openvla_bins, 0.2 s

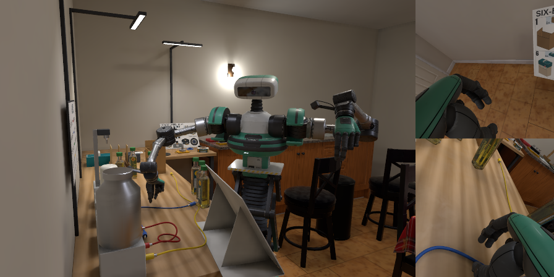R -277 298 1357, -6 98 20, 13 -19 97, 31, tips 15 24 124, 24 70 125, 6 70 125, -10 40 66, -21 39 59. L 454 58 943, -1 99 15, 33 -14 93, 32, tips 15 -23 124, 24 -70 125, 6 -70 125, -10 -40 66, -22 -40 60. Base. Camera 547, 1 -99 -15

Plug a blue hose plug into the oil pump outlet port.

127 131 129 128 128 128 82 128 128 128 128 128 128 128 128 128 128 128 128 128 128 128 128 128 128 128 128 128 85 128 128 128 128 128 128 128 128 128 128 128 128 128 128 128 128 128 128
